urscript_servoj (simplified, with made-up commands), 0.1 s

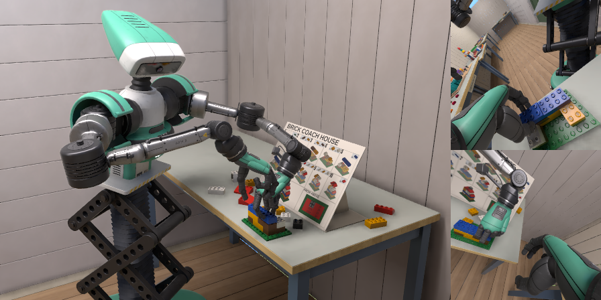R joints 90 61 -76 113 79 -61 16, 519 -150 961, 0 1 -100, 79 61 1, 44, tips 15 17 124, 24 77 125, 6 77 125, -10 40 66, -22 39 60. L joints 86 20 -88 67 117 -80 -87, 499 10 832, 0 2 -100, 63 78 1, 26, tips 15 -25 124, 23 -66 125, 6 -66 125, -10 -43 56, -22 -42 51. Torso joints 217. Base. Camera 894 -1172 1426, -40 87 -30, 91 41 -1
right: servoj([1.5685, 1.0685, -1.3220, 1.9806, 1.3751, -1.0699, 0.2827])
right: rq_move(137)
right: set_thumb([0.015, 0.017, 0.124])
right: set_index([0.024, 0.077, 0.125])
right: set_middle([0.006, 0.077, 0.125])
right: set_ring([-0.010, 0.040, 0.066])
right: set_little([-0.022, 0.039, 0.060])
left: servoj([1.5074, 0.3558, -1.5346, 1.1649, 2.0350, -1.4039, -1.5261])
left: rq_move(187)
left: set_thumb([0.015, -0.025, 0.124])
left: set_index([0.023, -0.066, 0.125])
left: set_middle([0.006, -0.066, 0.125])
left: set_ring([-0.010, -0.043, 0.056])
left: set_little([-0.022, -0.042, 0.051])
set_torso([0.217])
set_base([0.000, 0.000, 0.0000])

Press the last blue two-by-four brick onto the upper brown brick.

right: servoj([1.5684, 1.0674, -1.3220, 1.9784, 1.3759, -1.0700, 0.2813])
right: set_thumb([0.015, 0.018, 0.124])
right: set_ring([-0.010, 0.041, 0.065])
right: set_little([-0.021, 0.039, 0.059])
left: servoj([1.5012, 0.3511, -1.5365, 1.1560, 2.0315, -1.4014, -1.5326])
left: rq_move(227)
left: set_thumb([0.017, -0.055, 0.113])
left: set_index([0.021, -0.050, 0.120])
left: set_middle([0.006, -0.051, 0.119])
left: set_little([-0.021, -0.041, 0.051])
set_base([0.000, 0.000, 0.0002])
